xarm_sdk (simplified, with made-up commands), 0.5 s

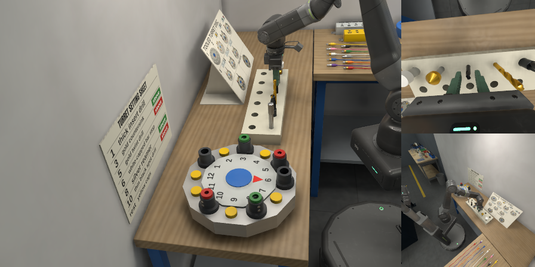R 371 -379 108, 0 0 -100, 38 92 0, 30. Base. Camera 781 919 895, -5 -80 -60, -98 16 -13
arm.set_servo_cartesian([370.5, -378.9, 107.6, 179.8, -0.2, 157.4])
arm.set_gripper_position(235)
base.move(0.0, 0.0, 0.0)

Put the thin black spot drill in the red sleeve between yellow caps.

arm.set_servo_cartesian([369.8, -378.2, 95.5, 179.9, -0.1, 157.4])
arm.set_gripper_position(3)
base.move(0.1, 0.0, 0.0)
